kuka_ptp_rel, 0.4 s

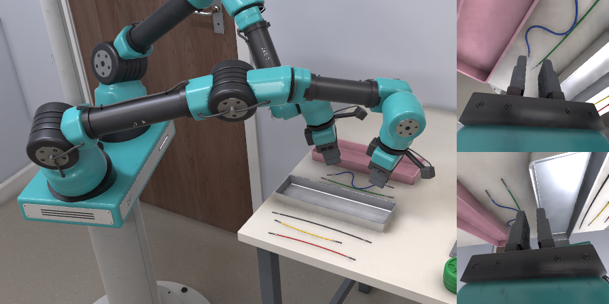R joints -10 73 35 -11 89 34, 800 -131 884, -25 9 -96, -34 -94 0, 15. L joints -25 54 100 -53 34 78, 676 -19 864, 25 4 -97, 15 -99 -1, 22. Camera 840 -1431 1818, -25 80 -54, 97 24 -10

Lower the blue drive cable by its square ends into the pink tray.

R: PTP_REL {A1 -0.04, A2 0.37, A3 -0.62, A4 0.01, A5 0.24, A6 -0.01}
L: PTP_REL {A1 0.03, A2 0.31, A3 -0.22, A4 -0.12, A5 0.02, A6 0.11}
L: GRIP(13.6)
